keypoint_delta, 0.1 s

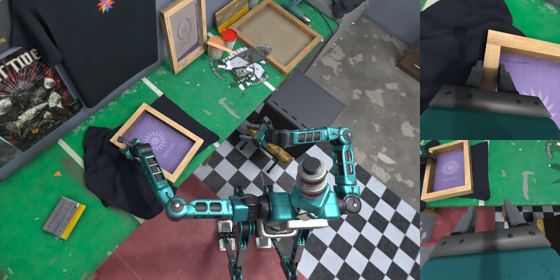R 330 1137 554, -64 66 40, 54 1 84, 62. L -250 1287 502, -54 77 34, 54 0 84, 34. Camera 1319, 12 91 40, 99 -14 0

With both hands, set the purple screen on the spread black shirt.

R538474500506504510515503505 L481500502480498473518498530
